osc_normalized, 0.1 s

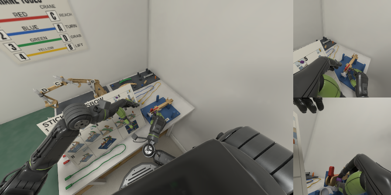R 382 -227 78, 84 -40 -37, 8 -58 81, 2, tips 16 33 124, 16 55 126, 7 45 63, -10 43 56, -22 41 51. L 336 -79 225, -35 -58 -74, -86 51 1, 96, tips 15 12 123, 21 -106 124, 4 -106 125, -13 -107 122, -28 -104 102. Base. Head -24 49. Camera 93 -32 624, 60 -27 -75, -41 -91 0

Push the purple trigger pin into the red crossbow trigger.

[-0.002, 0.003, -0.006, 0.000, 0.000, 0.000, 1.00, -0.007, -0.019, 0.003, -0.005, 0.020, 0.007, 0.000, 0.000, 0.000, 0.000, 0.000, 0.000, 0.000, 0.000, 0.000, 0.000, 0.000, 0.000, 0.000, 0.000, 0.000, -1.00, 0.000, 0.000, 0.000, 0.000, 0.000, 0.000, 0.000, 0.000, 0.000, 0.000, 0.000, 0.000, 0.000, 0.000, 0.000, 0.000, 0.000, 0.000, 0.000, 0.000]
